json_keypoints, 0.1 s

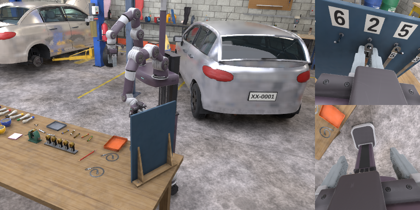R 333 -109 588, 0 0 -100, 0 -100 0, 94. L 355 549 412, -20 94 -28, 98 21 0, 15. Base. Camera 1002 1771 1135, -46 -78 -42, -87 49 3
{"right": {"points": [333.6, -108.6, 708.1, 333.2, -51.8, 588.1, 333.2, -165.8, 588.2]}, "left": {"points": [378.3, 436.1, 445.7, 371.9, 552.3, 411.6, 337.6, 545.2, 411.5]}, "base": [0.0, 0.0, 0.000]}

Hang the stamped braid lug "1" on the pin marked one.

{"right": {"points": [333.4, -108.8, 708.2, 333.2, -51.8, 588.2, 333.2, -165.8, 588.3]}, "left": {"points": [378.9, 435.3, 465.3, 366.2, 544.0, 415.1, 346.6, 539.9, 415.1]}, "base": [0.1, 0.0, 0.000]}
